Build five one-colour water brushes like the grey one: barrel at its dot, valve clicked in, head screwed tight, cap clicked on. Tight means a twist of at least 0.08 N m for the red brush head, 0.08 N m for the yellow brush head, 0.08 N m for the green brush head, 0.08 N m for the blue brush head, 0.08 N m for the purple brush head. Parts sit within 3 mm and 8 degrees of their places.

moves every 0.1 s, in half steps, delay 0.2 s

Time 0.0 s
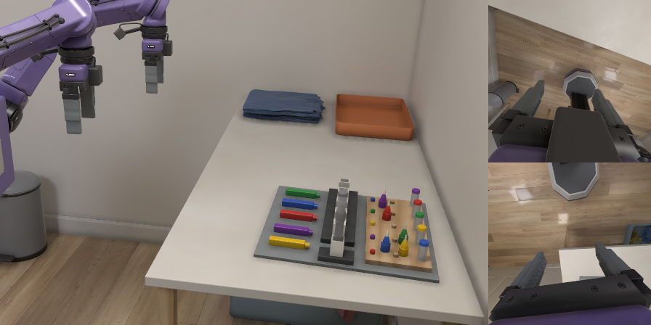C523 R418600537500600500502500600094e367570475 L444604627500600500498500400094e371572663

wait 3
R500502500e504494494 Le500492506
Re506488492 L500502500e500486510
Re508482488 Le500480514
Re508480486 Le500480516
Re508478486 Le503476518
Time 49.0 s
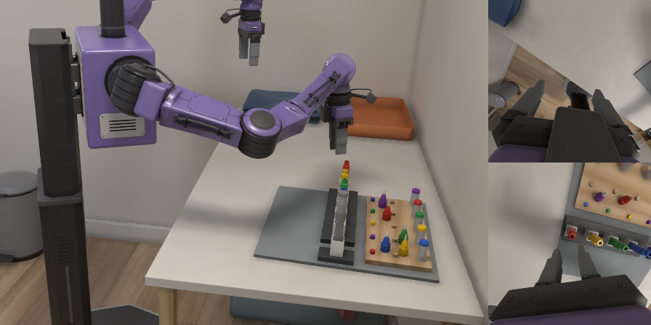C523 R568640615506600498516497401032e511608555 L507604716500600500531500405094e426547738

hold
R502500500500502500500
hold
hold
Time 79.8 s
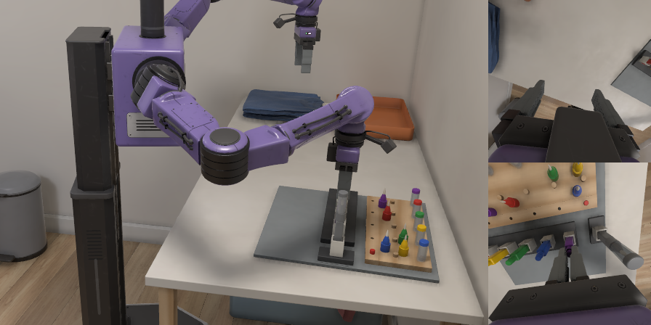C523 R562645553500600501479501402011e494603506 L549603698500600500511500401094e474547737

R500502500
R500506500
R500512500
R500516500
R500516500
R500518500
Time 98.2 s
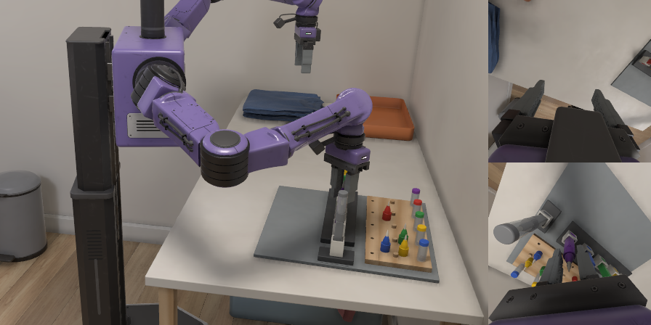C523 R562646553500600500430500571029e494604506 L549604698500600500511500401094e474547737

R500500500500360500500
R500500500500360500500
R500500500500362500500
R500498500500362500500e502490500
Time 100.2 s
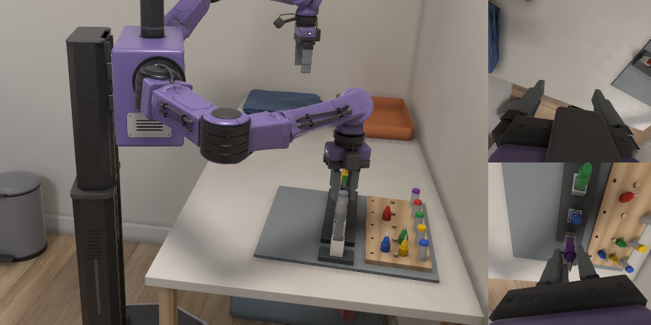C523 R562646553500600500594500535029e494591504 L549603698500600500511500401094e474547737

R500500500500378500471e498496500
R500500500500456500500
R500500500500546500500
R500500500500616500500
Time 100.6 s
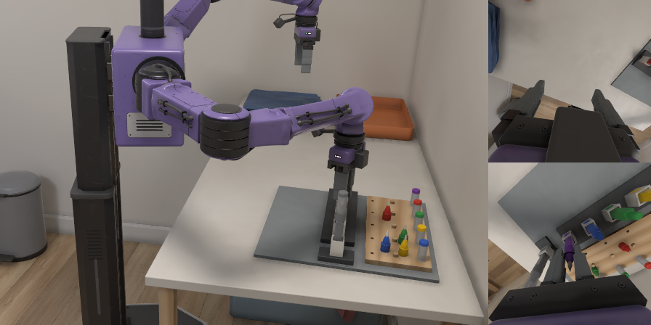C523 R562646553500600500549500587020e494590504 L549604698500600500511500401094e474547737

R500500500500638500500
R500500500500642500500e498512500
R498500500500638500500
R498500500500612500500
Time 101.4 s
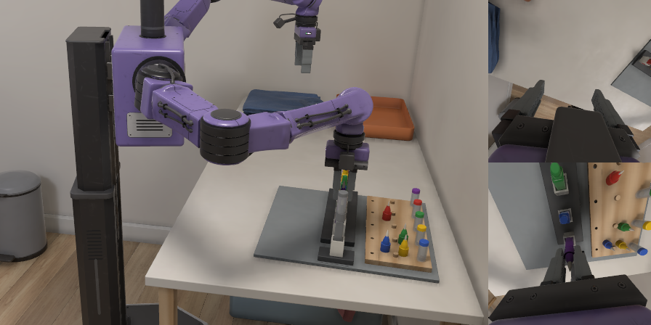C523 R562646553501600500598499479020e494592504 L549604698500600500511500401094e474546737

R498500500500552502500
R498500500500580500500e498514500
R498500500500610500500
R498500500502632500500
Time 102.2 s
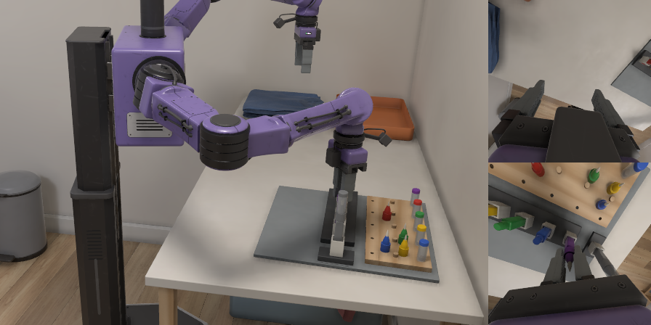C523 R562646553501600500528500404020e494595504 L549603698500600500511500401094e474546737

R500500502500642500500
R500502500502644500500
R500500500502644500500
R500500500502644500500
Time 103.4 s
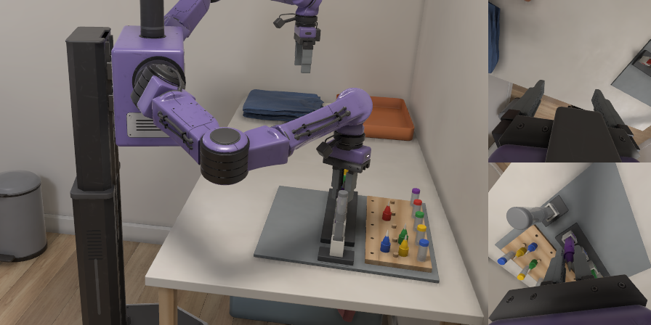C523 R562646553500600500425500566020e494602506 L549603698500600500511500401094e474546737

hold
hold
R498500500500502500500
hold
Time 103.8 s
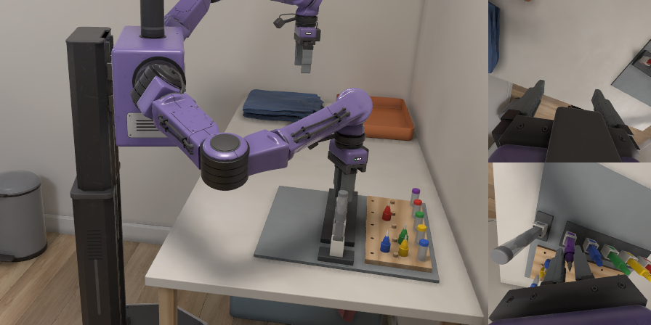C523 R562646553500600500469500595020e494606506 L549604698500600500511500401094e474547737

hold
R500500500500452500510
R498500500500404500509
R498500500500366500500
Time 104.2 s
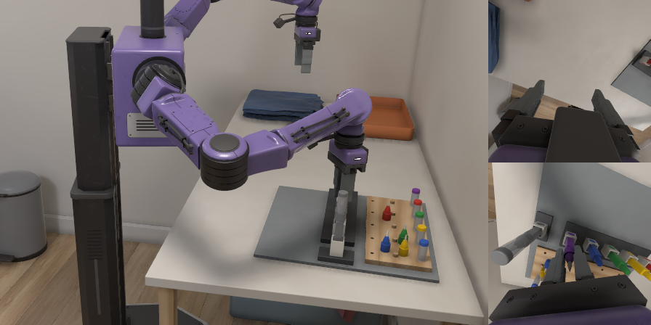C523 R562646553500600500469500595020e494606506 L549603698500600500511500401094e474547737

R500498502500358500500
R500500500500358500500
R500500500500358500500e502484498
R500500500500358500500
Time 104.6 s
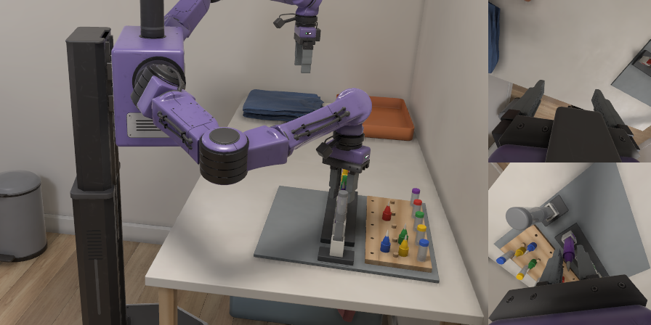C523 R562646553500600500412500548029e494602505 L549603698500600500511500401094e474547737

R500498500500358500500
R500498500498358500500
R500500500498358500500e500488498
R500500500500356500500
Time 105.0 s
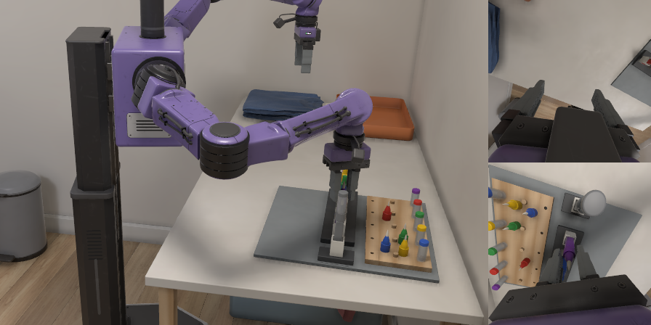C523 R562646553500600500406500465029e494599505 L549603698500600500511500401094e474547737

R500500500500356500500
R500500500500358500500
R500498500500358500500
R500500500500358500500e498494498
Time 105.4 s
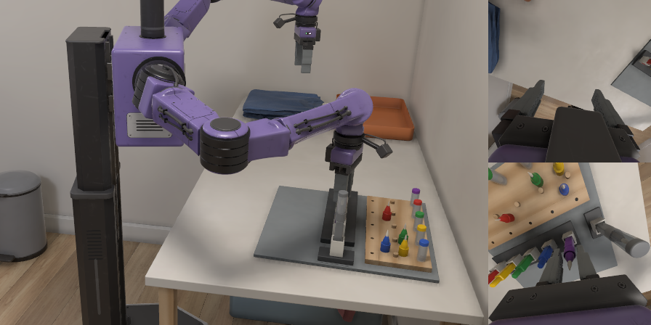C523 R562646553500600500466500406029e494597504 L549603698500600500511500401094e474547737

R500498500500356500500
R500500500500358500500
R500500500500358500500
R500500500500358500500
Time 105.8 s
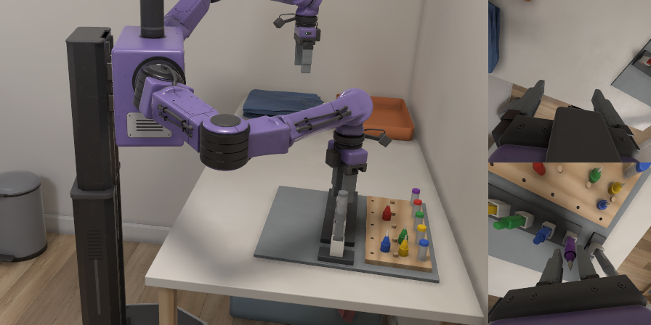C523 R562646553500600500558500419029e494594504 L549603698500600500511500401094e474547737

R500500500500356500500
R500498500500358500500e500494500
R498500500500358500500
R498500500500358500500
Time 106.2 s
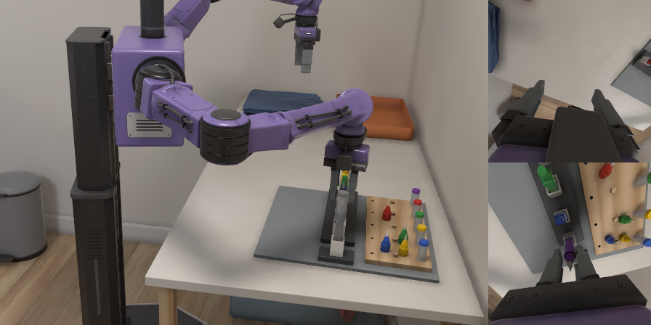C523 R562646553500600500598500480029e494592504 L549604698500600500511500401094e474547737

R500500500498356500500
R500498500498358500500
R500500500498374500471
R500500500500452500500e498500500
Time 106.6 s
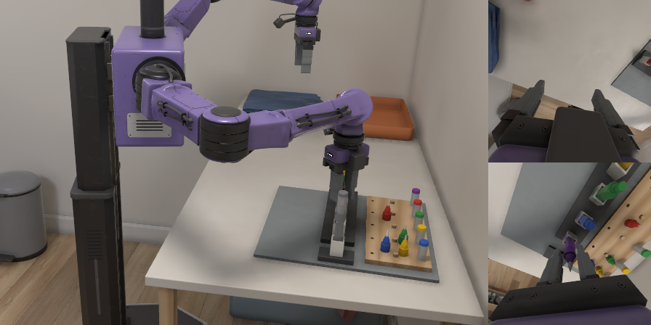C523 R562646553500600500579500561029e494591504 L549603698500600500511500401094e474547737

R500500500502544500500
R500500500502614500500
R500500500502640500500
R500500500500644500500e500512502
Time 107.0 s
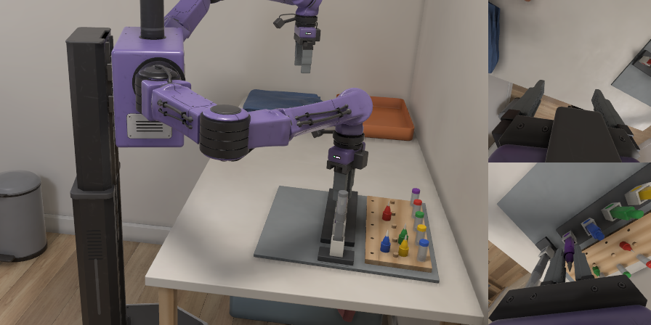C523 R562646553501600500573499568020e494590504 L549604698500600500511500401094e474547737

R500500500500644500500
R500500500500642500500
R498502500502642500500
R498500500502642500500e498512500
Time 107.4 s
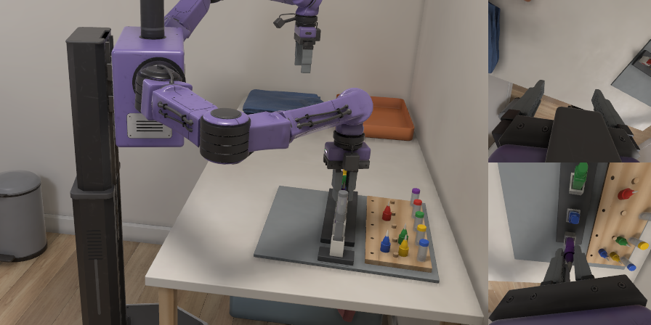C523 R562646553501600500600499499020e494592504 L549603698500600500511500401094e474547737

R498500500500642500500
R498500500500642500500
R498502500500644500500e500516502
R498502500502644500500
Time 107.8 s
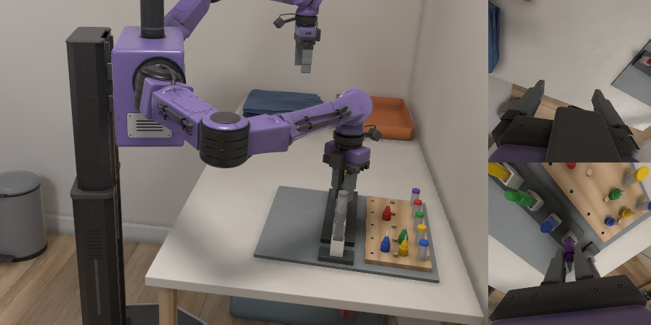C523 R562646553501600500565499424020e493594504 L549603698500600500511500401094e474547737

R498502500502644500500
R498500500502642502500
R500500502502642502500
R500500502500642502500e502520504
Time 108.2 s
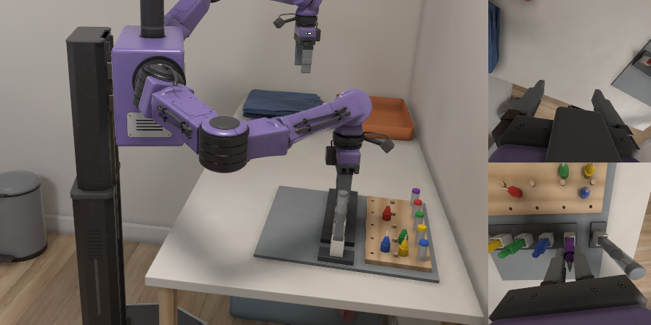C523 R562646553501600500485500401020e493596504 L549603698500600500511500401094e474546737

R498502502500642500500
R498500502500642500500
R498500500502642500500
R500500500502644500500
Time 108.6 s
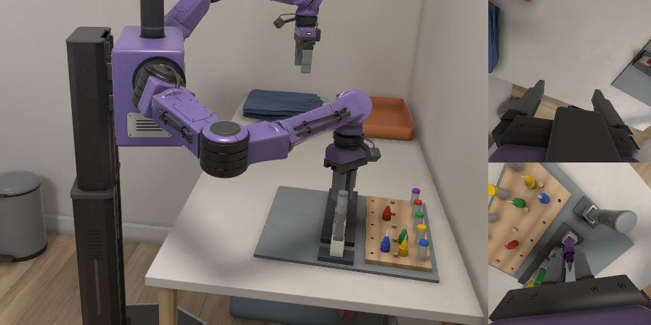C523 R562646553501600499415500447020e494599505 L549604698500600500511500401094e474547737

R500500500502644500500
R500500502502644500500e500520504
R500500502502642500500
R500502500502642500500
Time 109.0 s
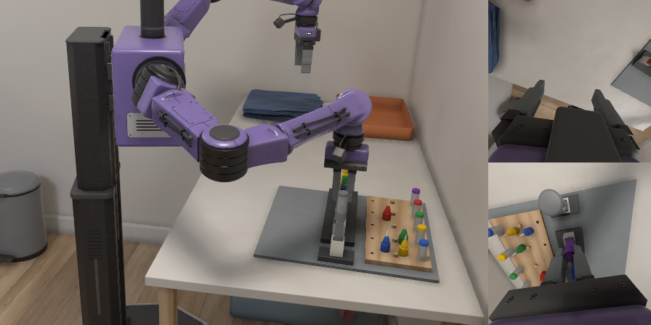C523 R562646553501600500405501530020e493601505 L549603698500600500511500401094e474547737

R500500500502634500500
R500500500502594500500
R500500502500548500500
R500500500500514500500
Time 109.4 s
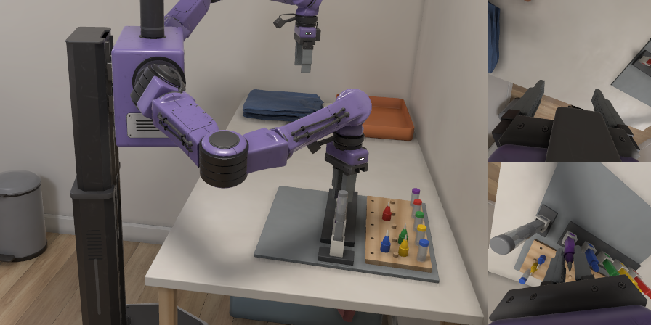C523 R562646553501600500463500593020e493604506 L549603698500600500511500401094e474547737

hold
hold
hold
R500500502500454500510
R500500502500406500509e502492500
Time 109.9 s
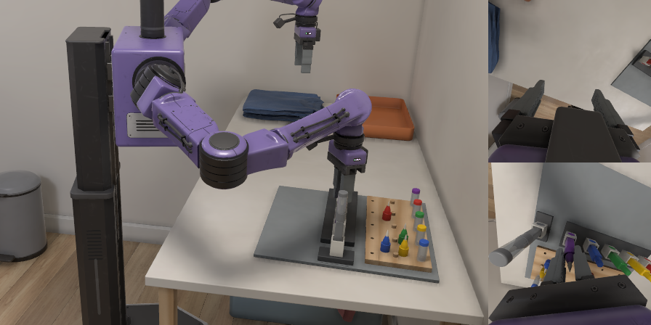C523 R562646553501600500469500595020e493605506 L549603698500600500511500401094e474547737

R500500500500370502500
R500500500500362502500
R500500500500360500500
R500500500500360500500
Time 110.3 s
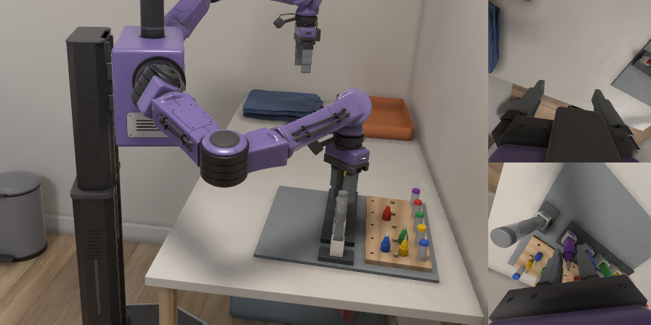C523 R562646554500600500432500574029e494603506 L549603698500600500511500401094e474546737

R500498500500360498500e498488496
R500498500500360500500
R498500500500360500500
R500500500500360500500
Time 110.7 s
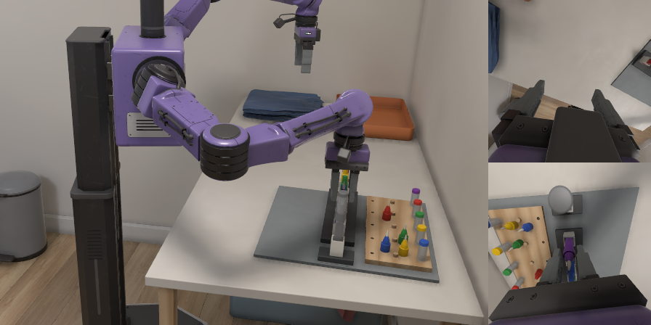C523 R562646553500600500400500499029e494600505 L549604698500600500511500401094e474546737

R500500500500362500500
R500500500500362500500
R500500500500362500500e502490500
R500500498500360500500
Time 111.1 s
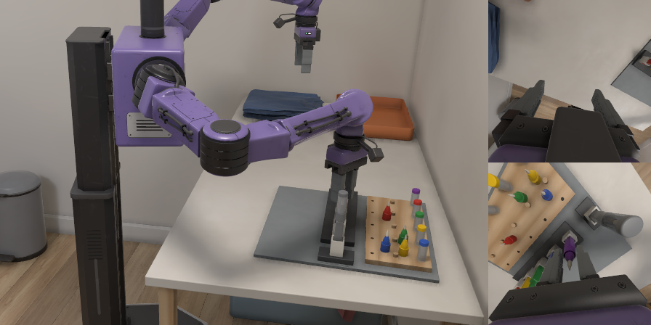C523 R562646554500600500442500418029e494597505 L549603698500600500511500401094e474547737

R500500500500360500500
R500498500500360500500
R500498500500360498500
R498498500500360500500e498492498
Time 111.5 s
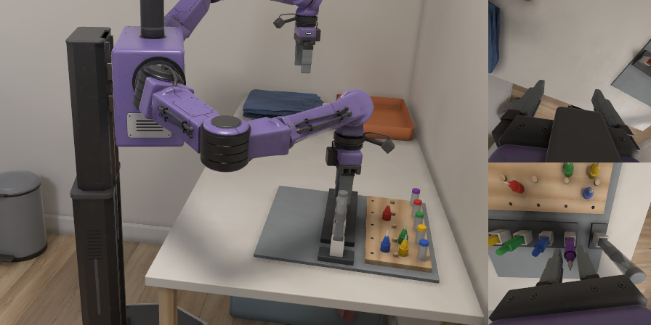C523 R562647553500600500512500401029e494595504 L549604698500600500511500401094e474547737

R500500500500360500500
R500500500500360500500
R500500500500362500500
R498500500500362500500
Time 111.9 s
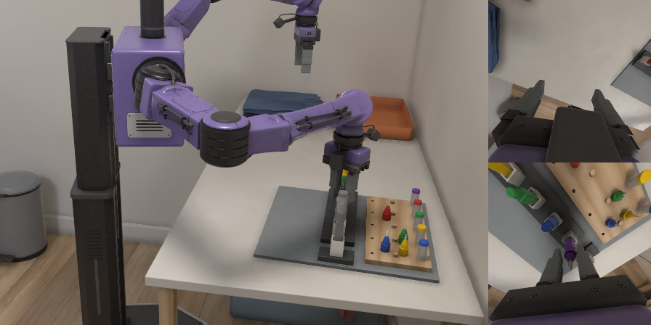C523 R562646553500600500582500443029e494593504 L549603698500600500511500401094e474547737

R500500500500360500500e500492500
R500500500500374500471
R500500500500452500500
R500500500500542500500
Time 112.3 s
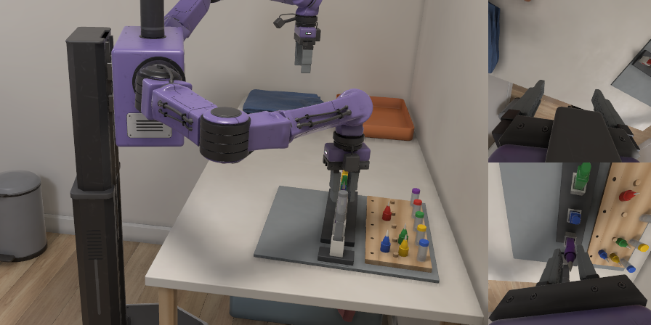C523 R562646553500600500597500523029e494591504 L549603698500600500511500401094e474547737

R500500500500608500500e498512500
R500500500500630500500
R500500500500634500500
R500500500500634500500
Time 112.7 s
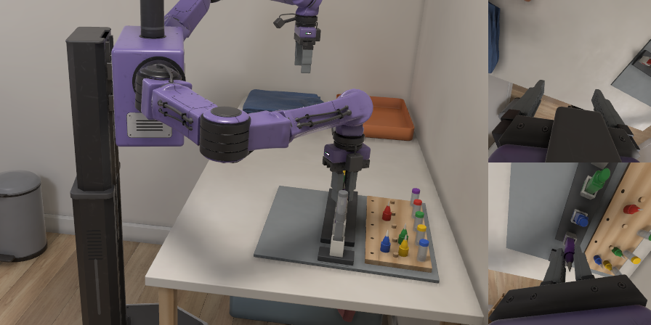C523 R562646553500600500597500523021e494591504 L549603698500600500511500401094e474547737

R498500500500634500500
R498500500500634500500e498516500
R498500500500636500500
R498500500500634502500
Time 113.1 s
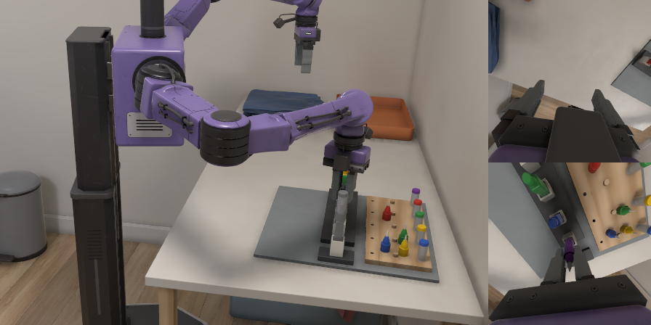C523 R562647553500600500584500446021e494593504 L549604698500600500511500401094e474546737

R498500500500634502500
R498500500502632500500
R498500500500622500500
R498500500500606500500
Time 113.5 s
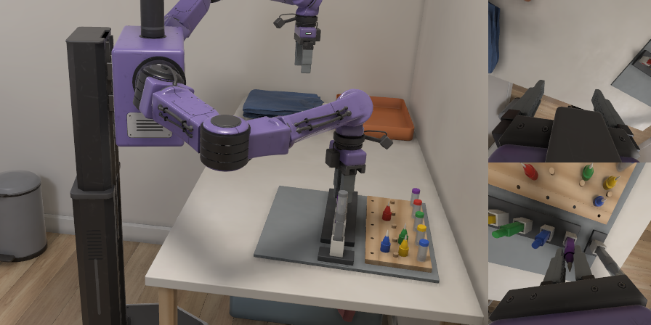C523 R562647553500600500509500400021e494596504 L549604698500600500511500401094e474547737

R498500502500578502500
R500500500500556500500
R500500500500538500500e498510500
R500500500500534500500
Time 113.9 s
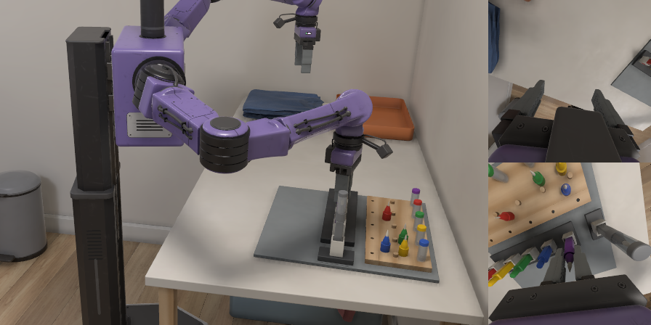C523 R562647553500600500454500411021e494596504 L549603698500600500511500401094e474547737

R498500500500532500500
R498500500500532500500
R498500500500532500500
R500500500500532500500
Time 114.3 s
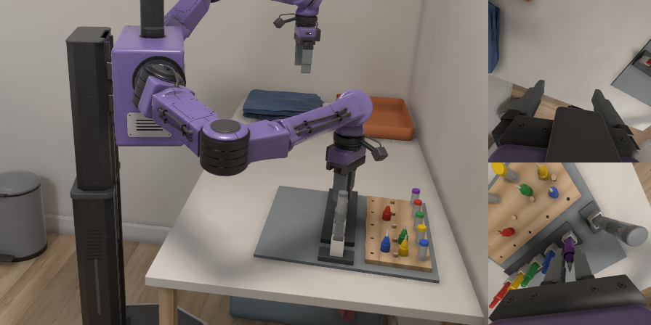C523 R562647553500600500436500423021e494598505 L549603698500600500511500401094e474546737

R500500500500490500500
hold
hold
hold
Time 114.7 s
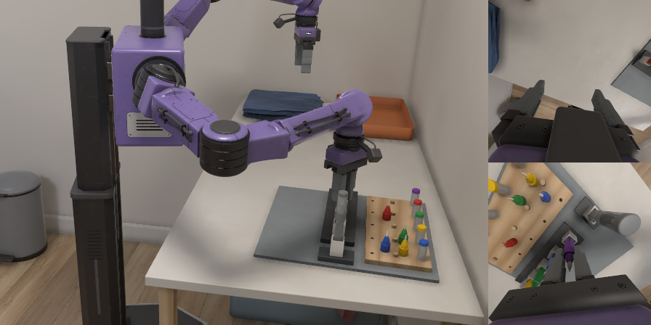C523 R562647553500600500425500434020e494598505 L549604698500600500511500401094e474546737

hold
R500500500500500500516
hold
hold
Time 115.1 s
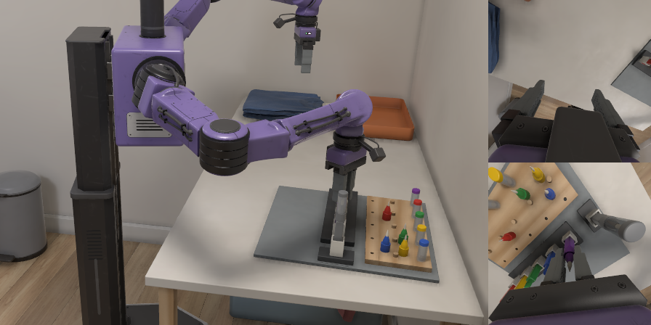C523 R562647553500600500432500427020e494597504 L549603698500600500511500401094e474546737

hold
R506500496500496500500
R520500487500486500500
R545508473500470500500
R575518456500452500500
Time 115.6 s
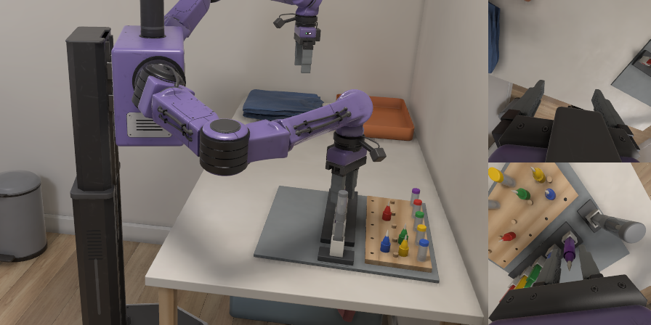C523 R562647553500600500433500426036e494597505 L549603698500600500511500401094e474546737

R594534443500440500500
R602546437500436500500
R590548443498444498500
R569542456498460498500
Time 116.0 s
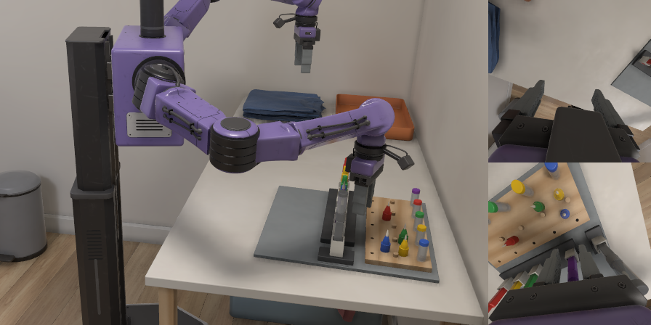C523 R575650545500600500456500410036e498598508 L549603698500600500511500401094e474546737

R541528475498476498500
R520514487
R508504496500496498500
hold
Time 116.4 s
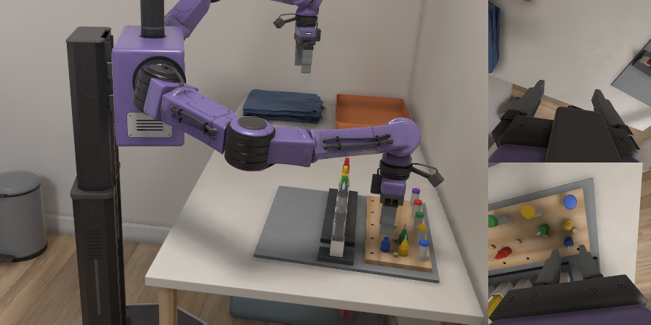C523 R586657538499600500478500402036e505599514 L549604698500600500511500401094e474546737

hold
hold
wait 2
R500524504
R500546506
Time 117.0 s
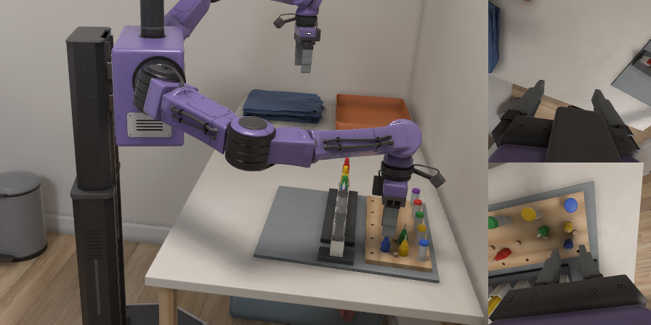C523 R587658538500600500479500402036e506599515 L549603698500600500511500401094e474546737

R500560506e502532510
R500552502
R500534502502498500500
R500518500502498500464
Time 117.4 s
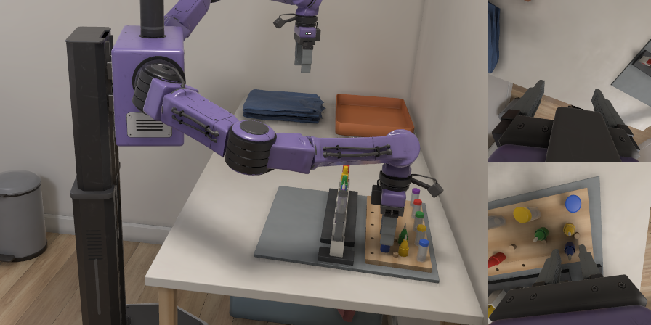C523 R587666539500600500479500402036e506603516 L549604698500600500511500401094e474547737

hold
hold
hold
R500498500
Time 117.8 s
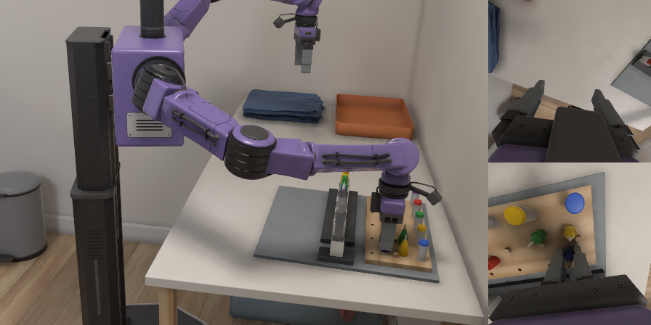C523 R587668539500600501480501402021e506604517 L549603698500600500511500401094e474547737

R500484500
R500468500500498500500
R496462504500484500500
R492468510498462500500
R485470518498428500500
R481464527500398500500
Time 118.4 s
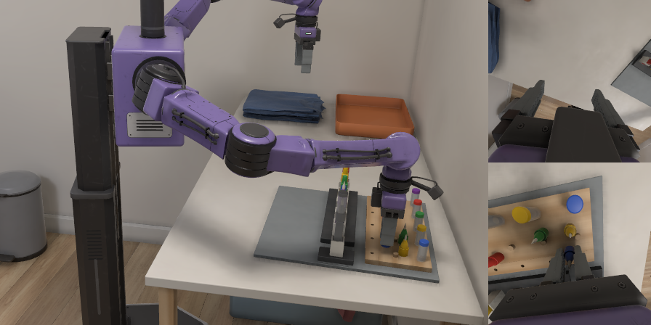C523 R586663539500600500484500401021e506602515 L549603698500600500511500401094e474547737

R475458533500374500500
R471454539500362502500
R469454541500358500500e492476488
R469456543500358502500
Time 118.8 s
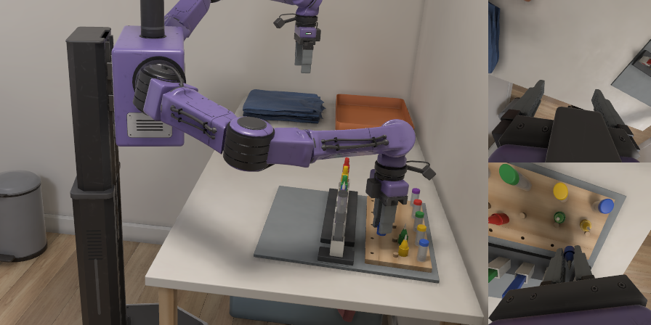C523 R583657544501600500544500410021e504597513 L549604698500600500511500401094e474547737

R469460543500356502500
R467460543500356502500
R465460545500356502500
R465460547500356500500e496478496
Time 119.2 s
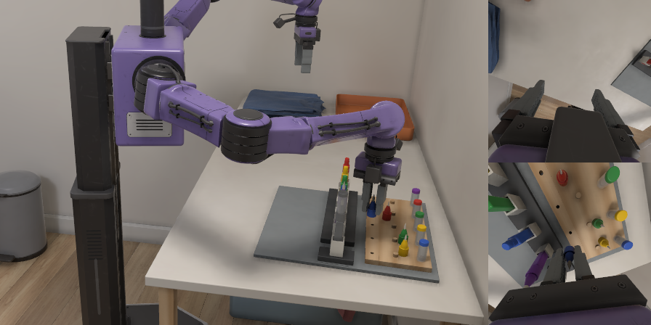C523 R579650550500600500594499465021e504594512 L549603698500600500511500401094e474546737

R467462547500356500500
R465466547500358502500
R465474547500368502500
R463480547500382502500
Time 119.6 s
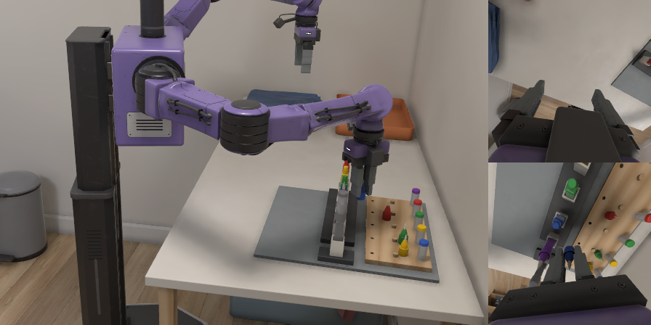C523 R573644558501600500587499549021e503589511 L549604698500600500511500401094e474546737

R469490541500412500500
R475498533500444500500
R487502518500474500500
hold
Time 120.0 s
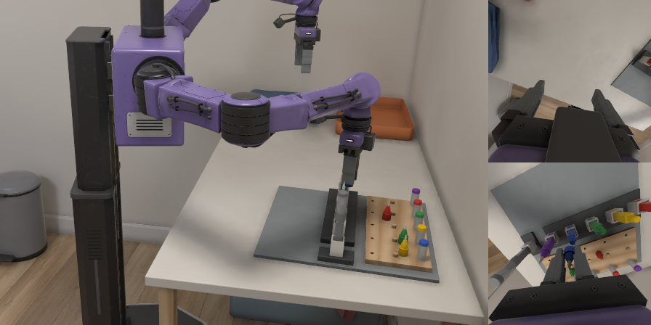C523 R567640566500600500532500595021e503585511 L549604698500600500511500401094e474546737

hold
hold
hold
hold
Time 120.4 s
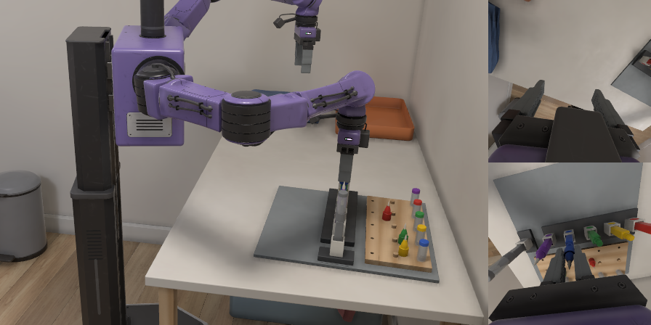C523 R565640568500600500521500598021e503585511 L549603698500600500511500401094e474546737

hold
R500504500
R502510500500500502500
R502516500e504516502
R502520500e500516500
R500522500
R500522498500508500500
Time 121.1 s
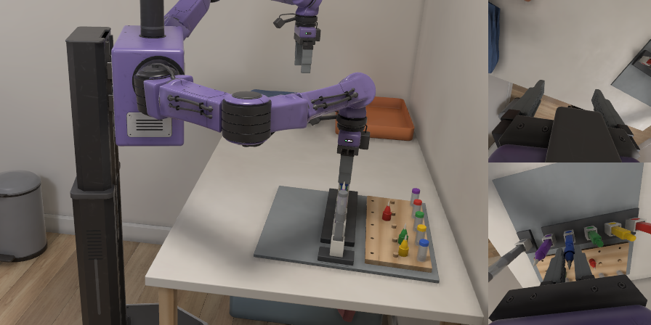C523 R565642569499600500521500598021e504587512 L549603698500600500511500401094e474546737

R500514500500546500500
R500510500500590500500
R500506500500624498500
R500506500500638498500
